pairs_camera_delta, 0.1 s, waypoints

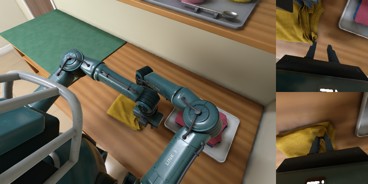R 40 61 763, 6 64 77, 84 39 -39, 19. L 45 140 641, 6 54 84, 84 43 -33, 36. Base. Camera 1492, -1 -59 -81

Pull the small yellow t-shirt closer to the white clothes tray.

R: position x=+1 y=+0 z=+0 rotation rx=+0.0 ry=+0.0 rz=+0.4 | L: rotation rx=+0.2 ry=-0.5 rz=+0.4 | base forward=+0 left=+0 turn_left=+0.0
